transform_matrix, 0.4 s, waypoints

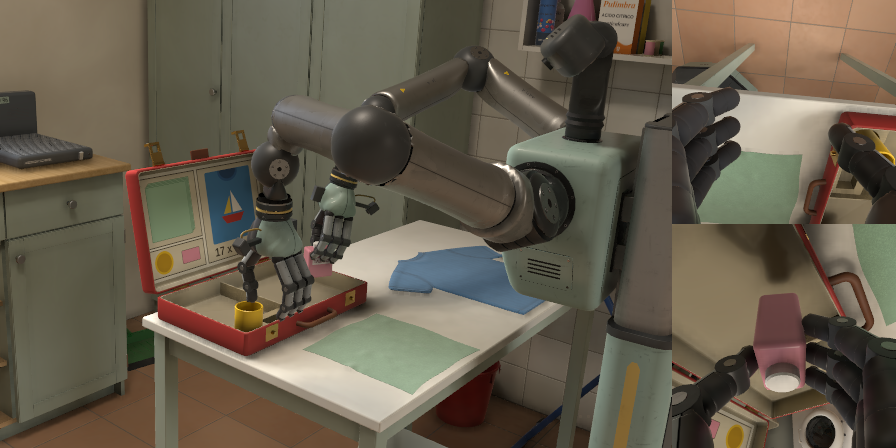R 541 80 140, 16 23 -96, -84 54 -1, 29, tips 0 -25 145, 23 21 147, 0 21 147, -23 21 147. L 416 409 162, 0 -1 -100, 100 -5 0, 67, tips 0 43 145, 23 -41 147, 0 -41 147, -23 -41 147. Base. Camera -326 1386 662, 52 -81 -28, -83 -55 6
right matrix: -0.514 -0.843 0.158 0.541 -0.811 0.538 0.229 0.080 -0.278 -0.010 -0.961 0.140; gripper: 0.029; thumb: 0.000 -0.025 0.145; index: 0.023 0.021 0.147; middle: 0.000 0.021 0.147; ring: -0.023 0.021 0.147
left matrix: 0.053 0.999 0.000 0.416 0.999 -0.053 -0.008 0.409 -0.008 0.000 -1.000 0.162; gripper: 0.067; thumb: 0.000 0.043 0.145; index: 0.023 -0.041 0.147; middle: 0.000 -0.041 0.147; ring: -0.023 -0.041 0.147
base: 0.000 0.000 0.000

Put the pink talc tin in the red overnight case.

right matrix: -0.095 -0.995 0.043 0.543 -0.955 0.104 0.279 0.194 -0.282 -0.015 -0.959 0.116; gripper: 0.015; thumb: 0.000 -0.013 0.141; index: 0.023 0.014 0.145; middle: 0.000 0.014 0.145; ring: -0.023 0.014 0.145
left middle: 0.000 -0.042 0.147; ring: -0.023 -0.042 0.147
